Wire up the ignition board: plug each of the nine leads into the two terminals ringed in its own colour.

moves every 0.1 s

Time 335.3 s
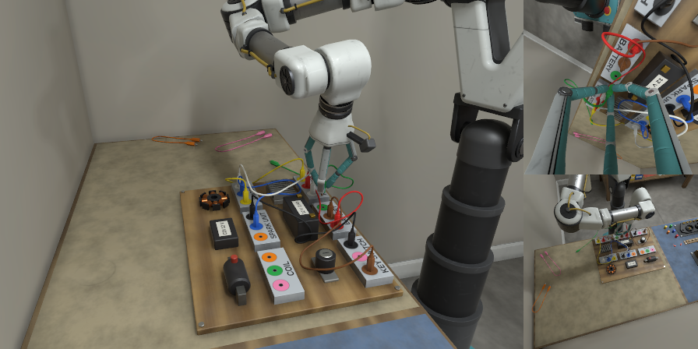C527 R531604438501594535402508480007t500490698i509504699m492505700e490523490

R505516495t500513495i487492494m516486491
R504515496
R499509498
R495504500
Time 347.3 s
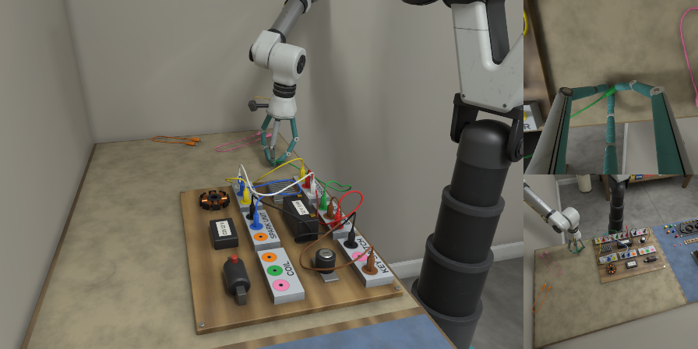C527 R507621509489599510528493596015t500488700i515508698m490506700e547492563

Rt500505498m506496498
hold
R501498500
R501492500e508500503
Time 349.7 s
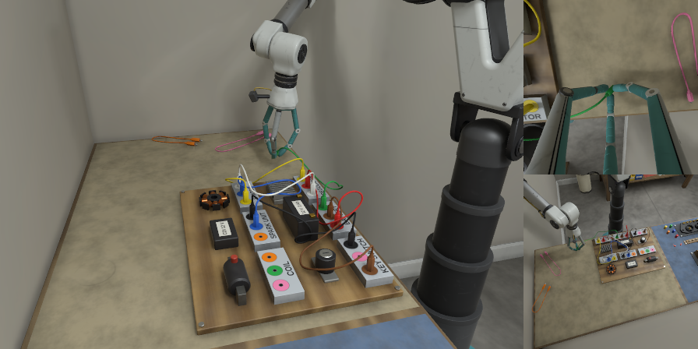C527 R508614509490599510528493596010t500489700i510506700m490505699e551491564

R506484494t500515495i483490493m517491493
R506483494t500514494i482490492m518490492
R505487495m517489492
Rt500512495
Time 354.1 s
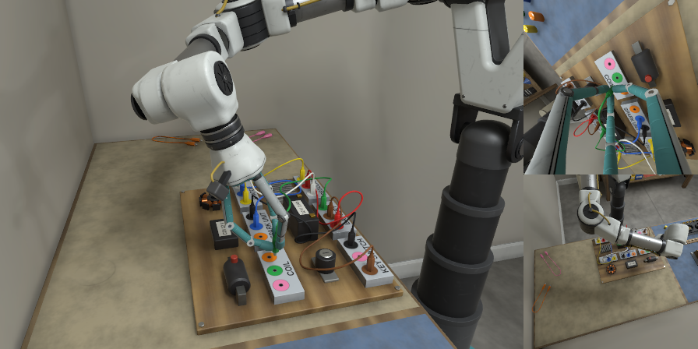C527 R503603386536593505435521573007t500491699i508505699m490505699e489523469

hold
R501505496499500499500
R500511494499499499500
R500514494499499499500
R501513495499499500500
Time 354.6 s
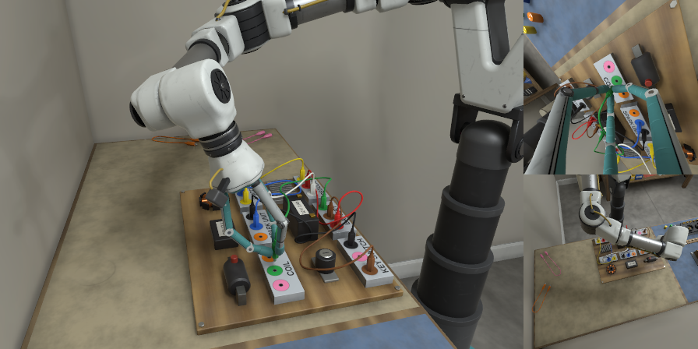C527 R502606384537593505434522572007t500491699i508505699m490505699e489524468

R501511498
R502509499
R501508500
R501507500t499511496i484491493m518488491
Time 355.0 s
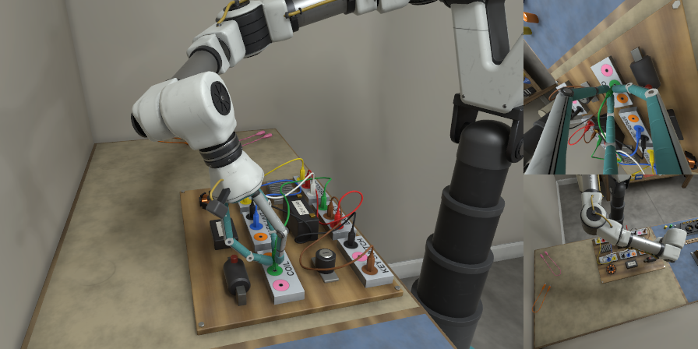C527 R502610384537593504434523572007t500491699i508505699m490505699e490526467

R501505500
Rt499513496i484490493m520488491
Rt499515495i482489492m522488490
Rt499518493i479488490m524487488
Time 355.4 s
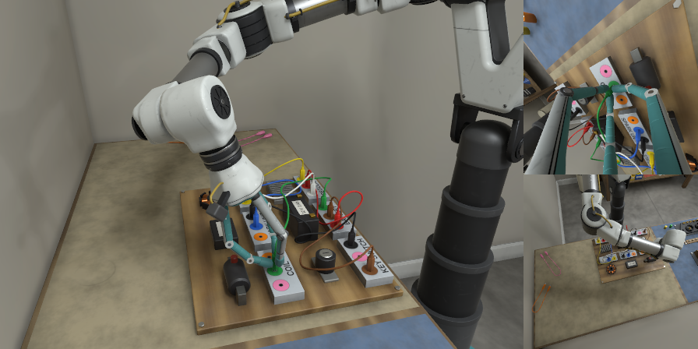C527 R502611384537593504434523572007t500490699i507505699m490504699e490527467

Rt499519493m525487488
Rt499518493
R501503500t499518493i479487490
R501506500
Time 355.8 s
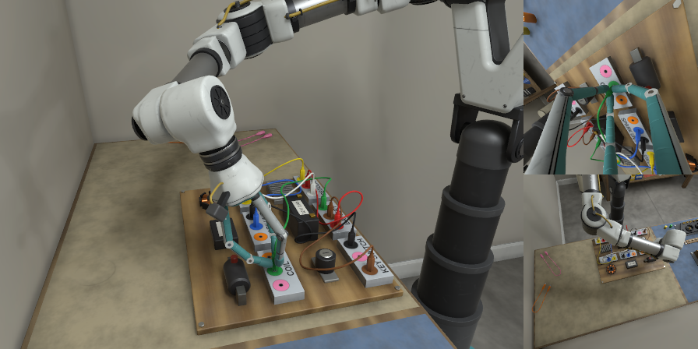C527 R502611384537593504434523572006t500490699i507505699m491504699e490527467

R502508500
R502510500
R502510500
hold
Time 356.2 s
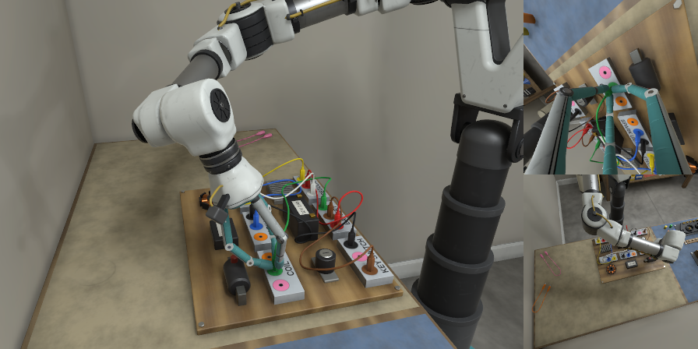C527 R502612384537593504434523572006t500490699i507504698m490503698e490527467

R502508501
hold
Rt499519493i481488491m526489489
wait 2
R502509502
R503511503
Rt500520492i479488490m524489490
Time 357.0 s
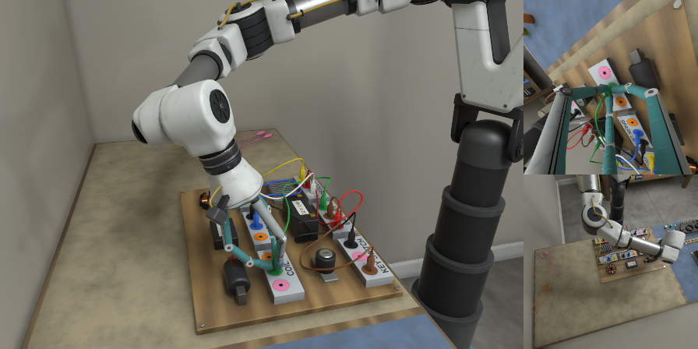C527 R502612384537593504434523572006t500490699i506504698m490503698e490527467

R503511503
hold
hold
hold
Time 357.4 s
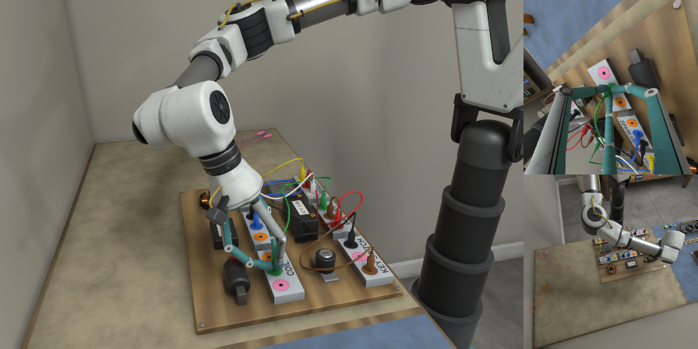C527 R502613384537593504434523572006t500490699i506503697m489502698e490528467

R503503502
R503494500
R503493500
hold
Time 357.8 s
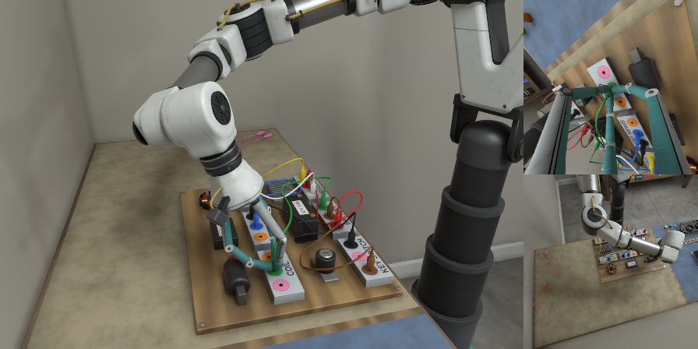C527 R502613384537593504434523572006t500491699i507505698m490504699e490528467

R502494500t500517494i481488491m522488490
Rt500518493i478486490m524486489
Ri477485489
Rm524485488
Rt500496499i504503499m496503499
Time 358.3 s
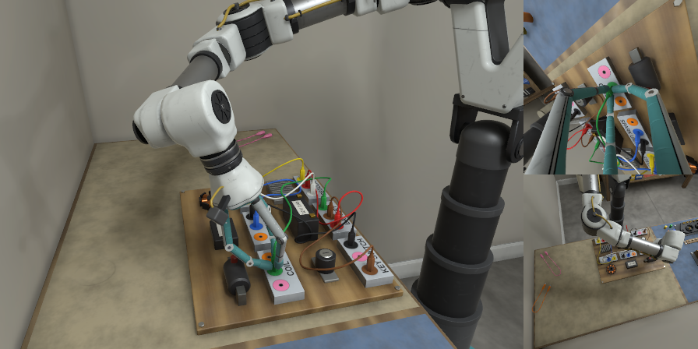C527 R502612384537593504434523572006t500491699i507505698m490505699e490527467

hold
Ri504503499m496503499
Rt500494500i506503500m495503499
Rt500491501i506502501m493504501
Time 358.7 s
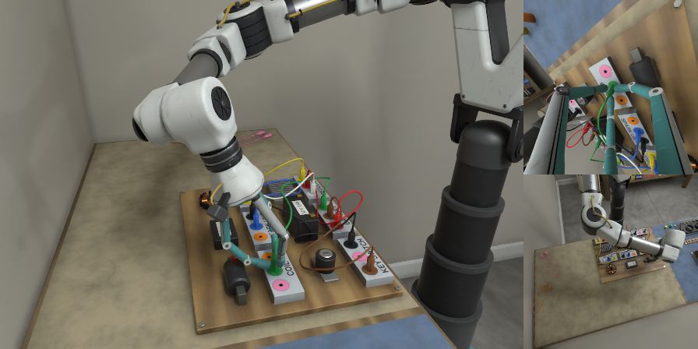C527 R502611384537593504434523572017t500486698i512508697m486508698e490527467

Ri504501501m495503501
Ri501500502
Rt500498501
Rm500500501
Ri500499500
hold
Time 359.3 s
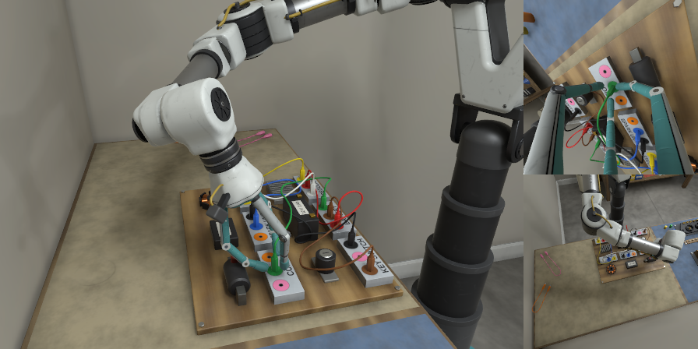C527 R502611384537593504434523572029t500478699i515509699m481511700e490527467

hold
hold
hold
R502499500
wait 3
R502498499504499501500
R502496498507498503500
R502495497507498503500
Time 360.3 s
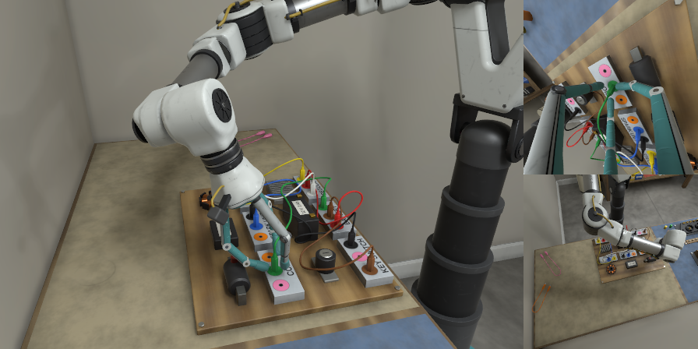C527 R502611384536593507433520572029t500478699i515509699m481511700e490526465

R502496498
hold
hold
hold
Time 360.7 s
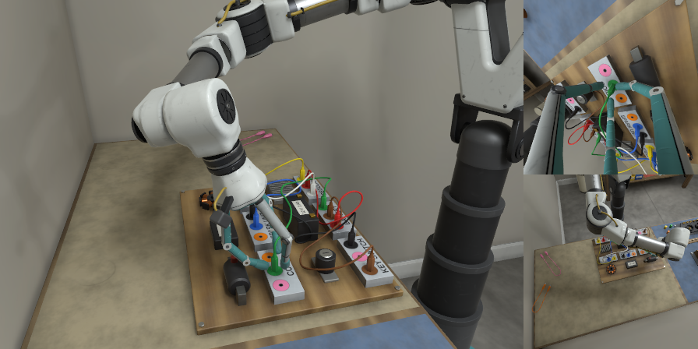C527 R502611384534593511432516572029t500478699i515509699m481511700e490525463

hold
Rt500503501i496498500m504498500
hold
Rt500503501
Rt500505500i497498500m504498500
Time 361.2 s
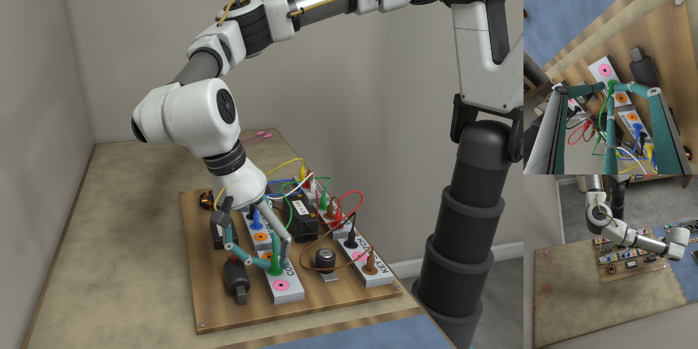C527 R502611384534593511432516572021t500481701i512507699m484509700e490525463

Rt500505499m504498500
Rt500506499i498499500m504498500
Rt500505499m504498500
Ri497499500
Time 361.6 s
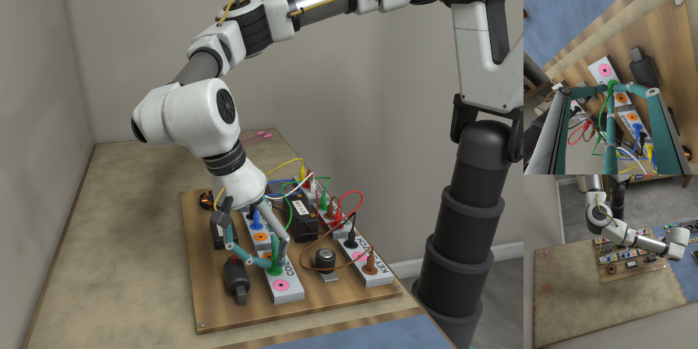C527 R502611384534593511432516572011t500489699i510506700m489506700e490525463

hold
Ri496498499m502499499
Ri496498498m503498498
Ri495498498m505497498
hold
